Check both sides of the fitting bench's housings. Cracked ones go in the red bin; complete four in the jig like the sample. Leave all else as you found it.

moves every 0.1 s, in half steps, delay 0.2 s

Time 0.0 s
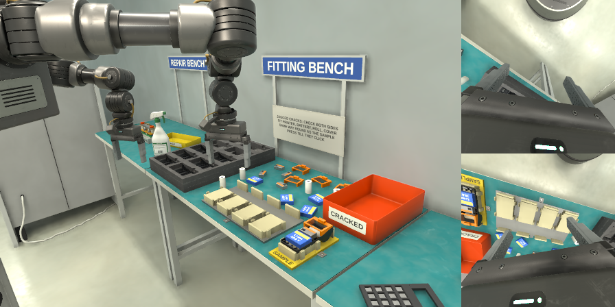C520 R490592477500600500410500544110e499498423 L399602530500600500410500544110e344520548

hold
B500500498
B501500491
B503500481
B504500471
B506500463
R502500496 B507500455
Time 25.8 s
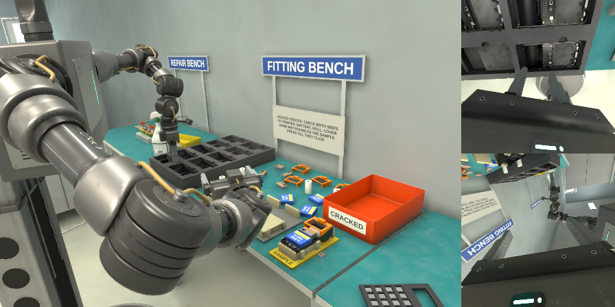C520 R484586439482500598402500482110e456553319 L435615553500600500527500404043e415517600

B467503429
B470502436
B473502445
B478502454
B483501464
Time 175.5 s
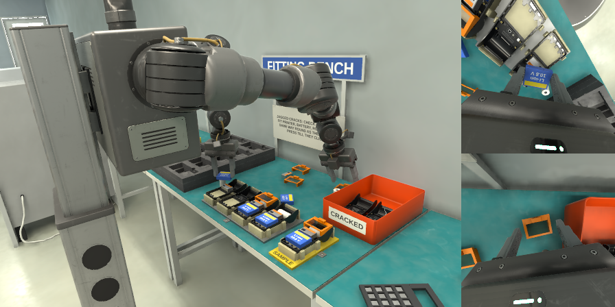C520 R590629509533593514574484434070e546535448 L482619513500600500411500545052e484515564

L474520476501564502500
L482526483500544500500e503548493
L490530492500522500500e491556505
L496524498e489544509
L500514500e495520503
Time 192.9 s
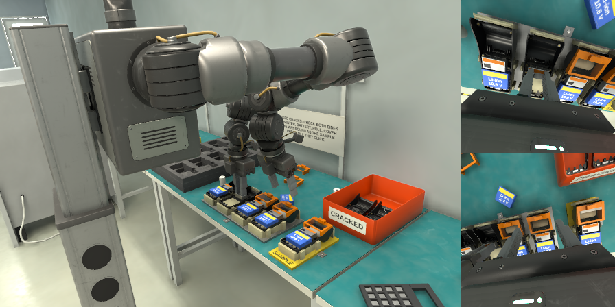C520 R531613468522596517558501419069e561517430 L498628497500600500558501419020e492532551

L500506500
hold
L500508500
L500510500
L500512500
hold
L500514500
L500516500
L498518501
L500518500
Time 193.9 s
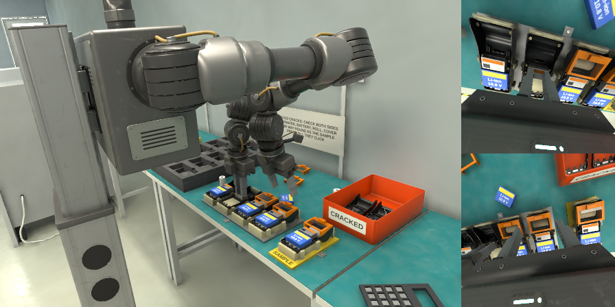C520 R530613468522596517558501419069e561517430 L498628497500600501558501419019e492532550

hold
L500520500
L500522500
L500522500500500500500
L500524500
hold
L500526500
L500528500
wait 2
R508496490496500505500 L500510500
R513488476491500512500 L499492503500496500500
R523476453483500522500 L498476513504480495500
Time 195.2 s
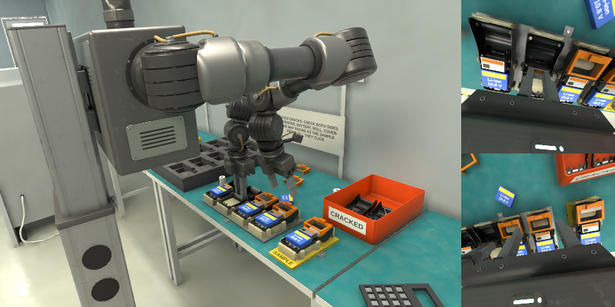C520 R530613468522596517558501419069e561517429 L498628497500600500558500419019e492532551

R524468439479500527500 L496462521508460490500e508456498
R519470446482500525500 L494472529513442487500e517450485
R512480462488500519500 L492486537516432488515e519460477
R509492480492500510500 L492496540517430490500e523464465
R505496492496500505500 L491498543519430493500e525464457
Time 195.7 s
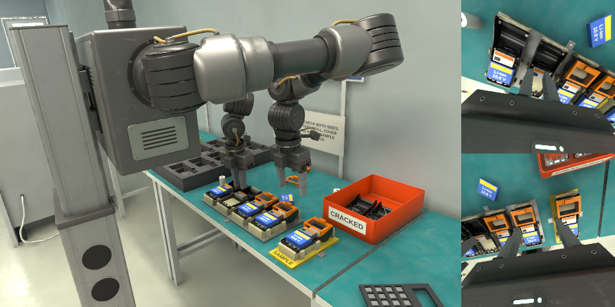C520 R535607456503600503558500418069e567510411 L497622502506599508581500442019e494524549

L490500541520428495500e526464451
L487498541521428496500e520476460
R499502498 L485500537522428501500
L484502538521428504500e511496477
L482502539520428506500e509488480
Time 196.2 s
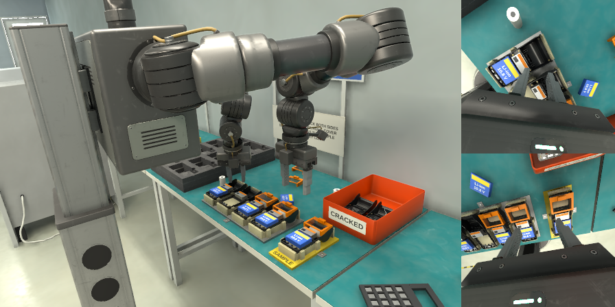C520 R536606454500600500558500419069e568510410 L494621513500596528600500502034e499517539

L484500535520430506500e505498492
L483500534518428510500e497510511
L480502533517430513500
L480502533515428517500
L480504529512430516500e493508519
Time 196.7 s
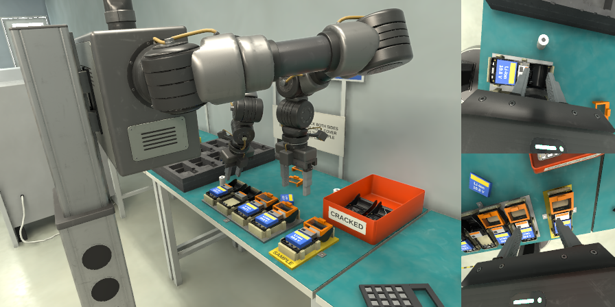C520 R536606454500600500558500419069e568510409 L490622522471589536577500563034e499518539

L483502529510428517500e490504522
L485502526509430518500
L484504524505430520500
L484504524502430522500
L487502524499430522500
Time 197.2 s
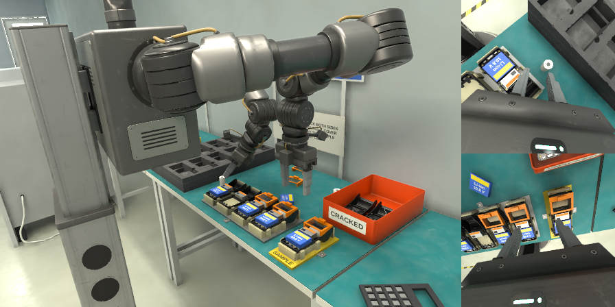C520 R536606454500600500558500419069e568510410 L485622530440579515523500597034e495522547

L487502522498430520500e469526542
L490502518495432519500e472522538
L492502517493438516500e467524541
L495502515493454511500
L498502508495470508500
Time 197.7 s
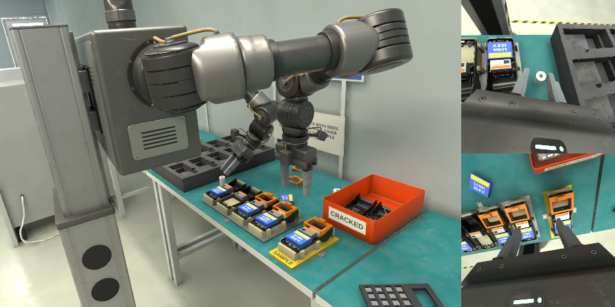C520 R536606454500600500558500419069e568510410 L482623535430565470460500592034e487530558

L499500503498484504500
L500500500499492503500
L500500500
hold
hold
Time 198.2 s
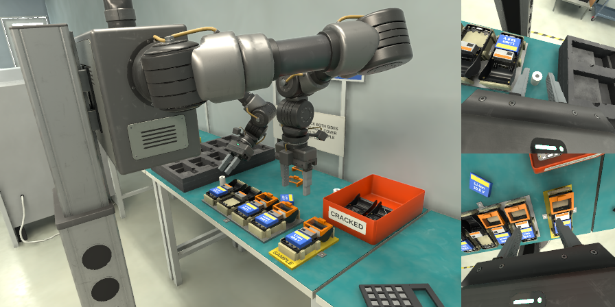C520 R536606454500600500558500419069e568510410 L482623537435561454442500581034e484533561

L497518499
L497538499
L497548499
L497546499
L499532498
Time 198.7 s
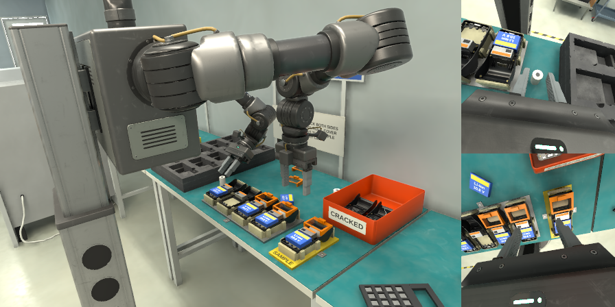C520 R536606454500600500558500419069e568510410 L481628537435560454442500582034e485538558

L500516500499500498481
L500506500
L500504500
L500504500
hold
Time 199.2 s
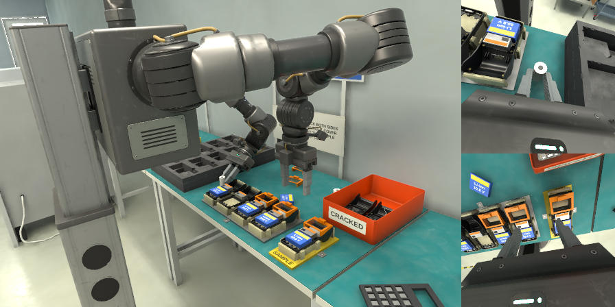C520 R536606454500600500558500419069e568510410 L481634537435560454442501582022e486542555

L500504500502500499500
L500504500502500499490
hold
hold
R502490511500504500500 L500484500
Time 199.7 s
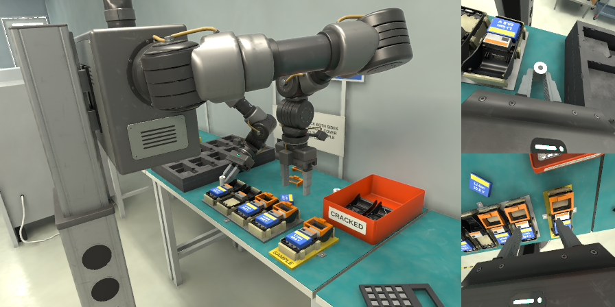C520 R536606454500600500558500419069e568510410 L481634537435560454442501582022e486542555

R501484528500512500500 L500464500504504495500
R500496558500526500500 L502446499511520484500
R498514585500538500500 L502440496518536468500e475404560
R499532599499546498500 L510448494521548457500
R500544603499548498500 L513464490519552451500
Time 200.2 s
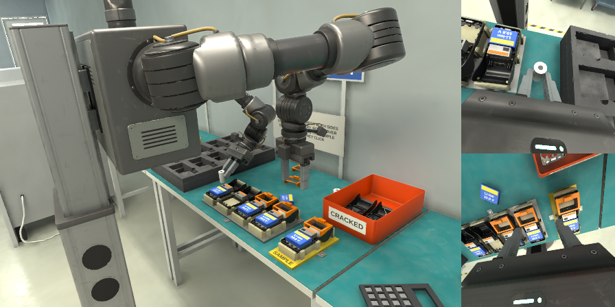C520 R536606465499600500543500410069e565510418 L482625537438571468454500589022e482529565

R500556603500548500500 L514478489514556447500
R502560602502546499500 L518484487509556445500
R501564593502542499500 L518488484503554447500
R500568584502538499500 L516490481497554445500e463492532
R499558557502526499500 L518492480492554444500e448510546
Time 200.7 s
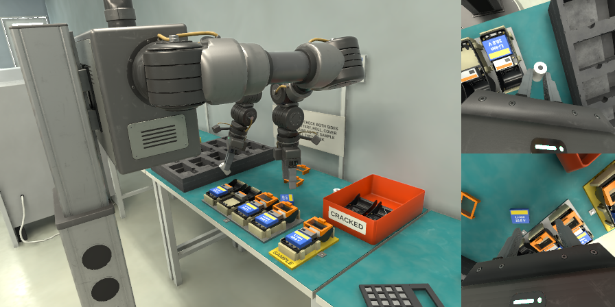C520 R537620491499600499502499400069e554524440 L486618534472596500502500600022e477514571

R501542532502516499500 L519494477485556446500
R501526513 L518496472481556446500
R502514503 L516498469476554449500
L515502467471554452500
L512508469467554457500
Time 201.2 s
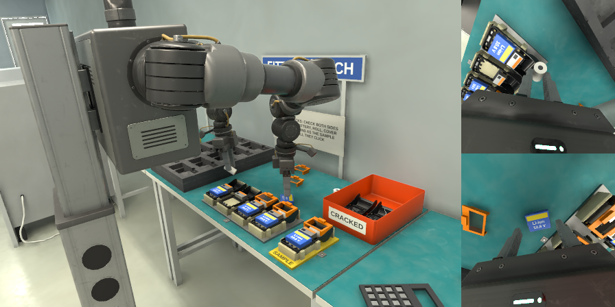C520 R537630500499600500489500401069e548532447 L491617527519597488551501586022e457520586

L510520470464552461500
L509532473465546465500
L507542484476528477500
L501544495490510492500e489530497
L500532500
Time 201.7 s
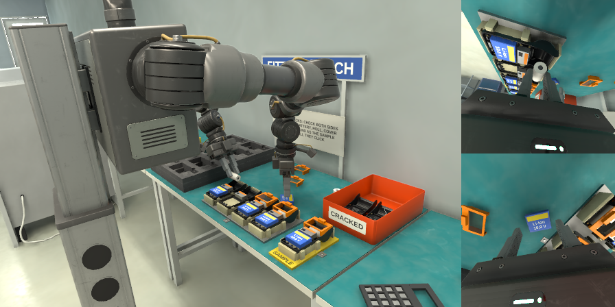C520 R537630500500600500489500401069e548532447 L493623520535580452581500558022e431536593

L500516500
hold
hold
hold
L500504500
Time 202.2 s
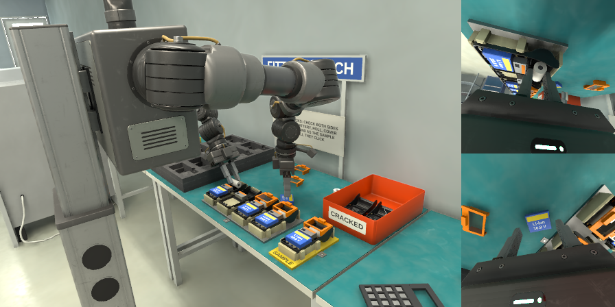C520 R537630500500600500489500401069e548532447 L493627520535580451582500558022e432538592

L503506501
L502508499
L500508500
L500508500
L500508500
L500508500502500499500
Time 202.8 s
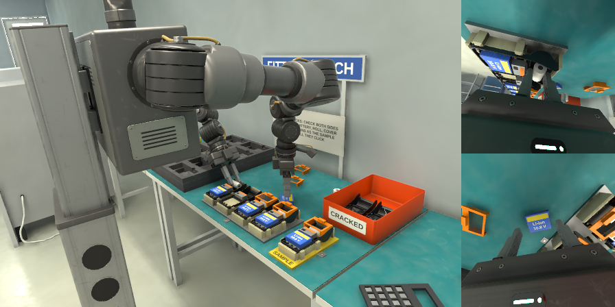C520 R537630500500600500489500401069e548532447 L493629520535580451582500558022e432540592

L500508500
hold
hold
hold
R500512500 L500502500500500500510
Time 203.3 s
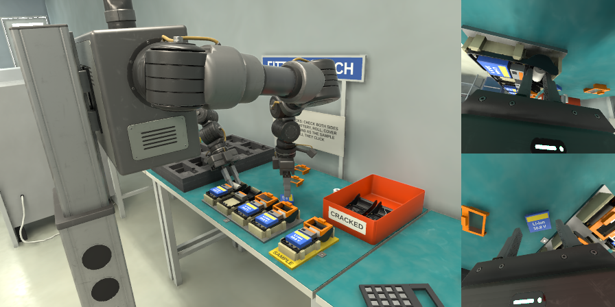C520 R537630500500600500489500401069e548532447 L493631520535580451582499558022e432541591

R499524498499500498500 L500502500500500500503
R499530498e491512505
R500528500 L500500500
R500520500
R500512500500500500476
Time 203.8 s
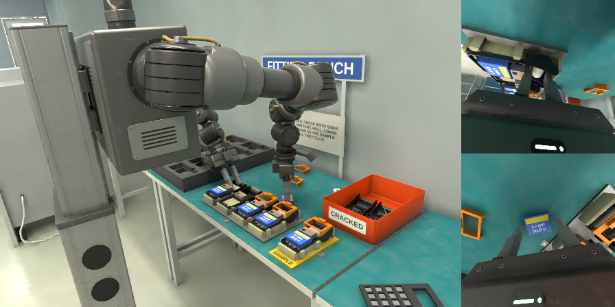C520 R537635500500600499489499401069e547535448 L493631520535580451582499558025e432541591

R502506499
R500504500
hold
hold
hold
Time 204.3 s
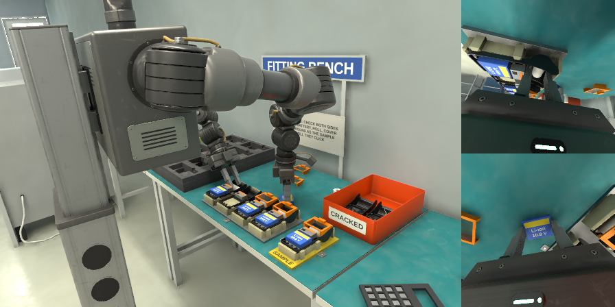C520 R537637499500600499489499401052e546537449 L493631520535580451582499558025e432541591

hold
R500484500502500499490 L500482500
R498464501 L504464500501504502500
R497430499 L525458503508520505500
R486406497501494502500 L550464509515538509500
R452420490498478501500 L570480516521552511500e629440466
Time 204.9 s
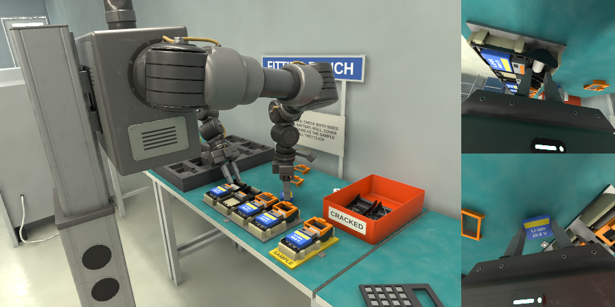C520 R536630500501600500489500401052e548532448 L495625520532581451585499553025e435536592

R415454484498460501500 L579498518525560510540
R394478483498452501500 L582508520529562508540
R391490482498450501500 L582512523531562505540
R387500480499450498500e462496542 L585512523531562500540
R391508480500452500500 L585514523531562497539
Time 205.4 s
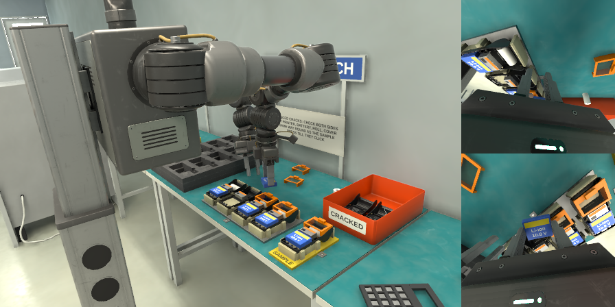C520 R515618496500600500522500403052e546524451 L515624525501593462600500503039e470524577

R395518482498454501500 L589514523531562493500
R406526485498458501500 L589516523529562489500e577510404
R439532488500472500500 L589518523527560486500e557522413
R474534495500488500500 L584518522524556485500e545532423
R493524500 L564514517519542489500e527528444
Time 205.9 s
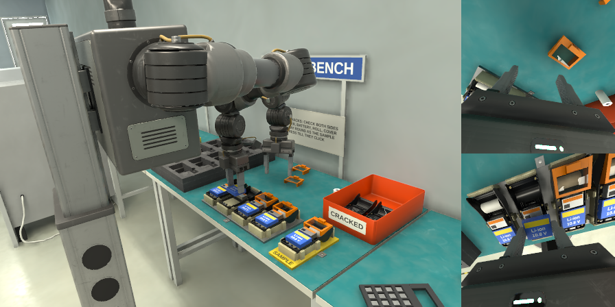C520 R491623492501600500557499418052e535528461 L538628531494599489586499449078e493523551

R500514500 L543512509511528491500e515526467
L522508505506516494500
L509504504
L504500502502502499500
hold
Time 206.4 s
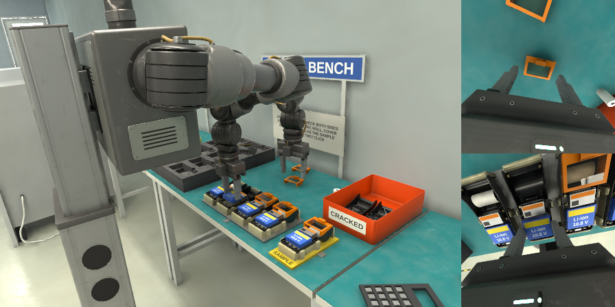C520 R490627492501600499558499418052e534530462 L549630533499600499571500430078e497528542

hold
L498500501
hold
R500502500500498500500
R499506498
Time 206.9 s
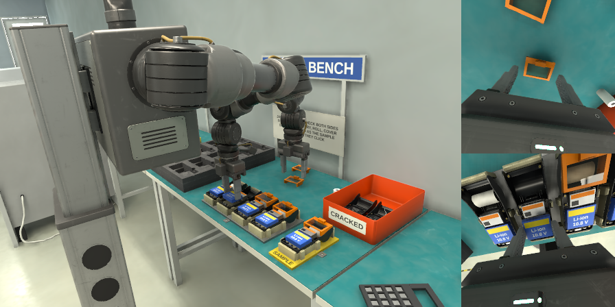C520 R490627492501600499558499418052e534530462 L549630533499600500571500430078e497528542

R499510498
R500510500
R500510500
R500510500
R500514500
